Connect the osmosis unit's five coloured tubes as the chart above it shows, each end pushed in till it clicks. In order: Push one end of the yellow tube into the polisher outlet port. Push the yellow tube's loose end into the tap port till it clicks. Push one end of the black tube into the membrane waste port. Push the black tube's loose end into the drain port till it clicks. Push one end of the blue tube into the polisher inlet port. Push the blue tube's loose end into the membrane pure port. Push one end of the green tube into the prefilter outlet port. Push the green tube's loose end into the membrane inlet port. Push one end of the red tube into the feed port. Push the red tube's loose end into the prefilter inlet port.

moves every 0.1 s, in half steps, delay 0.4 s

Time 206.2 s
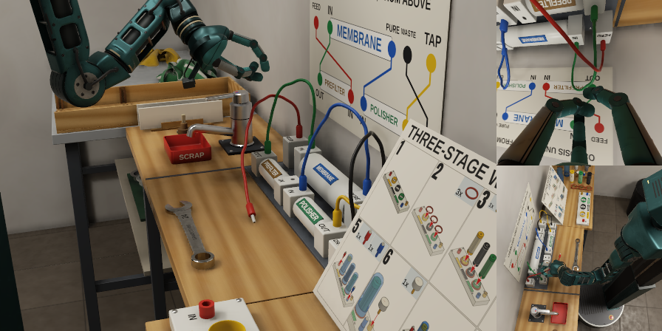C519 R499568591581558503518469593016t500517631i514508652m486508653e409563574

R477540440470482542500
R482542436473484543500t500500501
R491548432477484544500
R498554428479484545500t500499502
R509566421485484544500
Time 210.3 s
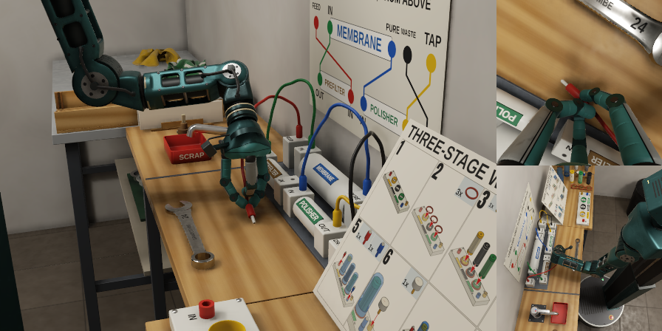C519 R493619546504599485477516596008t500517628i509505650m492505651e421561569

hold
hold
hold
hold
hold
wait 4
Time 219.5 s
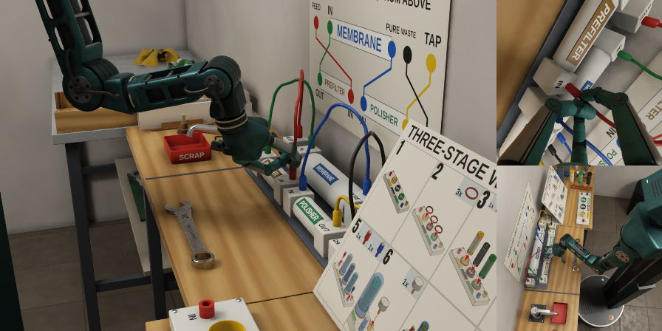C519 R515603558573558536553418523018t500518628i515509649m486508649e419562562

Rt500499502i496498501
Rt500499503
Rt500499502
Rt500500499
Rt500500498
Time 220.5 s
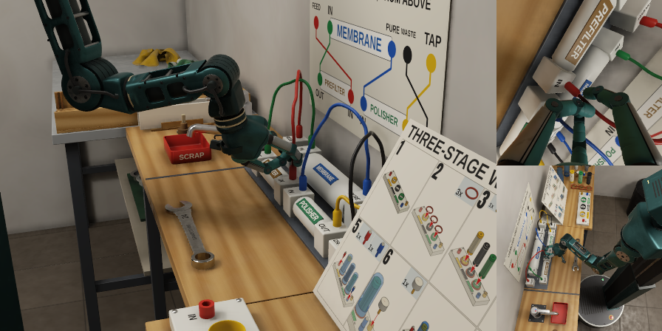C519 R514603558573558536554419523016t500517630i514508652m486508652e419562562

R420438460500502500500t500501497
R411444456500518500500
R412458458500534500500
R415472462500544500500t500500499
R421482464500544500500
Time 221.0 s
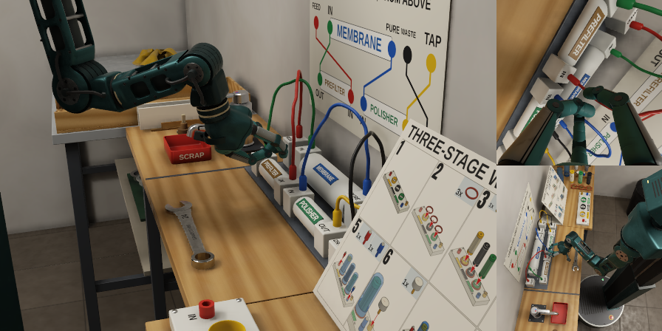C519 R502594551573558535554419522017t500518629i514508652m486508653e412563562

R438492470502540499500
R454496477502532499500
R476498488500518500500t500500501
hold
R500502500t500500502
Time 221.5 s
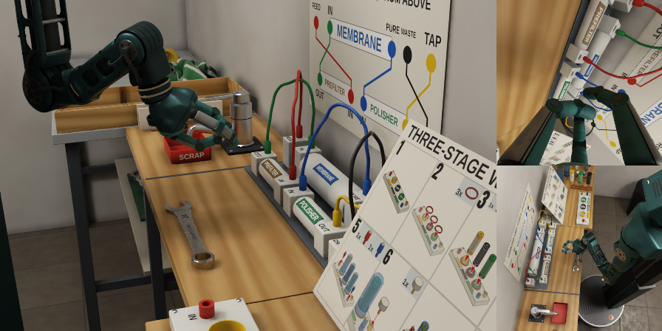C519 R481587541581558508558419502017t500518627i514508652m486508653e395564572

Rt500499502
hold
Rt500499502
Rt500487513i514508500m488507499
Rt500476516i518510503m483510503
Rt500480509i525514505m475515505
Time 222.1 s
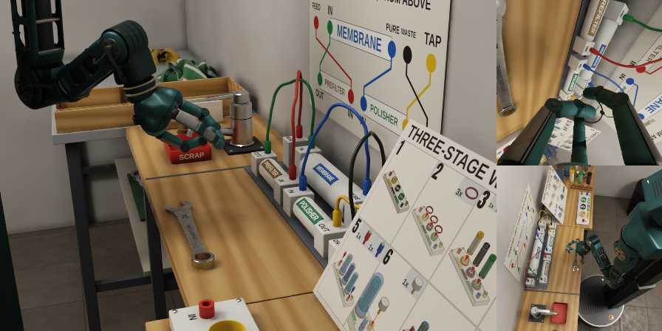C519 R478586539581558502558419498017t500517629i514508652m486508653e392563574

Rt500477509i525515503m475515503
Rt500455516i526515500m474515500
Rt500454513i526515497m474515497
Rt500451504i520511497m479512496
Rt500457494i514508498m484509497
Ri510506498m489506498
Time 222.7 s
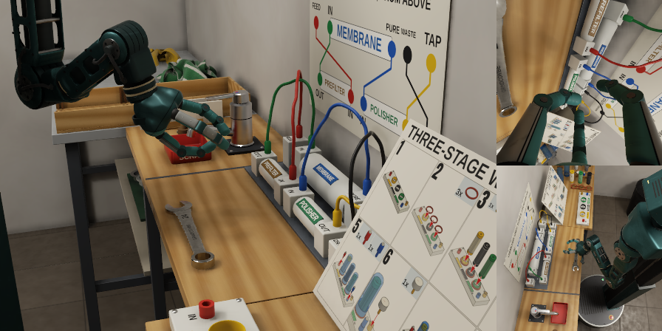C519 R478586539581558502558419498058t500487648i543525657m457525657e392563574

Ri507504499
Rt500494498m497502499
Rt500498499
Rt500501500
Rt500501500
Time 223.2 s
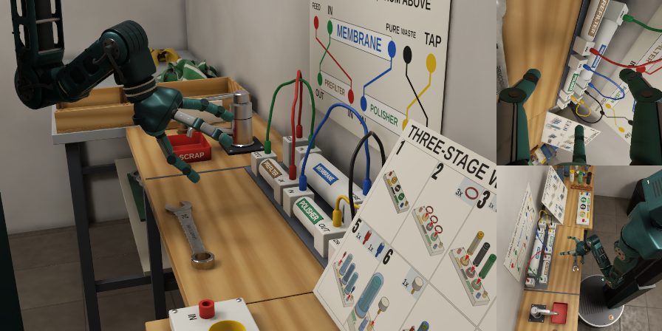C519 R478586539581558502558419498147t500418653i570540653m429541653e392563574

hold
hold
hold
hold
hold
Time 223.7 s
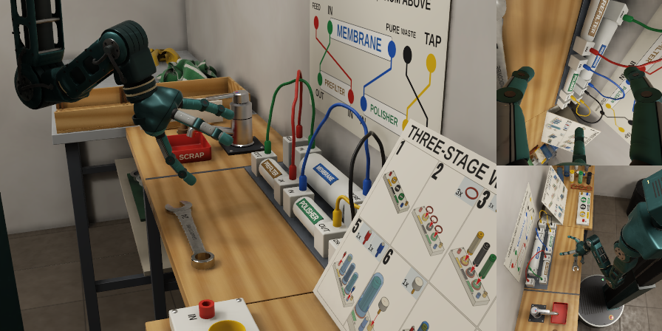C519 R478586539581558502558419498148t500416652i573542653m427542652e392563574

hold
hold
hold
hold
hold
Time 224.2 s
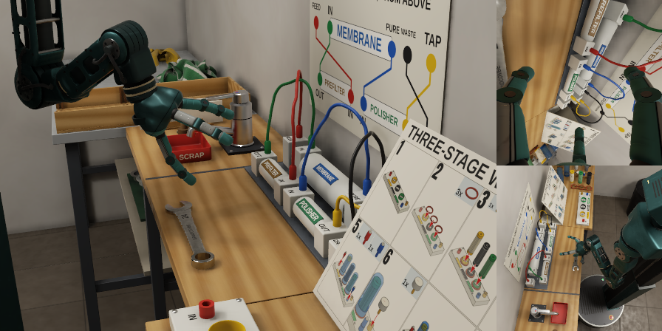C519 R478586539581558502558419498148t500416652i573542653m427542652e392563574

done
